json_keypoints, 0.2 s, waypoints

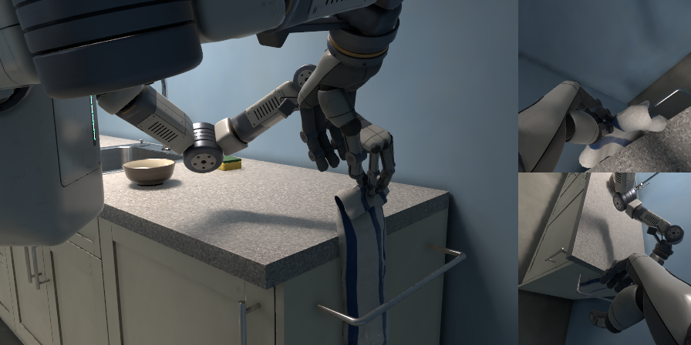R 427 -62 1084, 23 12 -97, -42 91 1, 45, tips 15 17 124, 21 76 125, 4 77 125, -12 77 122, -27 79 109. L 524 214 988, 18 8 -98, -70 71 -7, 0, tips 13 -41 125, 22 -52 126, 2 -52 126, -13 -47 122, -28 -49 109. Camera 344 -597 1182, -2 98 -20, 100 2 -2
{"right": {"points": [398.9, -75.4, 1200.2, 440.5, -90.8, 1084.1, 413.1, -32.3, 1084.5], "thumb": [15.2, 16.9, 124.4], "index": [21.0, 76.3, 125.2], "middle": [4.3, 76.7, 125.2], "ring": [-12.2, 76.5, 122.0], "little": [-27.1, 79.0, 108.9]}, "left": {"points": [503.1, 203.9, 1105.8, 517.3, 220.7, 987.4, 531.3, 206.4, 988.8], "thumb": [13.1, -40.9, 124.8], "index": [21.6, -52.0, 126.1], "middle": [2.4, -52.0, 126.1], "ring": [-12.7, -47.0, 121.9], "little": [-28.0, -48.7, 109.1]}}

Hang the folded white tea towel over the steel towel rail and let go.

{"right": {"points": [398.9, -75.4, 1200.3, 440.5, -91.0, 1084.2, 413.0, -32.2, 1084.6], "thumb": [15.2, 16.7, 124.0], "index": [21.0, 76.4, 125.2], "middle": [4.2, 77.1, 125.1], "little": [-27.1, 79.1, 108.9]}, "left": {"points": [506.8, 199.3, 1090.8, 521.4, 216.3, 972.4, 535.5, 202.0, 973.8], "thumb": [20.4, -80.4, 102.7], "index": [18.5, -27.8, 114.1], "middle": [4.9, -39.2, 119.8], "ring": [-12.6, -47.2, 121.8], "little": [-27.8, -49.4, 109.1]}}
